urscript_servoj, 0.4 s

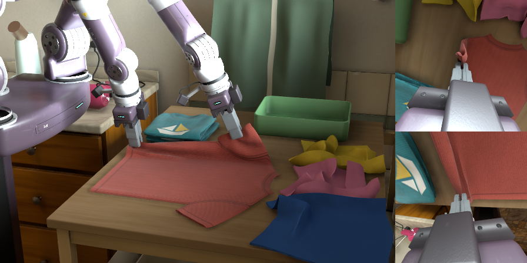R joints -38 7 46 103 45 19 -4, 306 65 853, 0 29 -96, 0 -96 -29, 5. L joints -18 34 21 82 -32 30 51, 564 88 891, 34 17 -92, 13 -98 -13, 5. Torso joints 654. Base. Camera 850 -1221 1383, -26 90 -34, 96 28 -1
servoj([-0.6579, 0.1280, 0.8062, 1.7910, 0.7840, 0.3278, -0.0747]) # right
rq_move(241) # right
servoj([-0.3163, 0.5946, 0.3584, 1.4387, -0.5665, 0.5313, 0.8874]) # left
rq_move(242) # left
set_torso([0.654])
set_base([0.000, 0.000, 0.0000])

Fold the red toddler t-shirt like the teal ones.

servoj([-0.5354, -0.0902, 1.1191, 1.6757, 1.1002, 0.4227, -0.4865]) # right
rq_move(236) # right
servoj([-0.4172, 0.5965, 0.3783, 1.4201, -0.7258, 0.5412, 0.8905]) # left
rq_move(237) # left
set_base([0.000, 0.000, 0.0002])
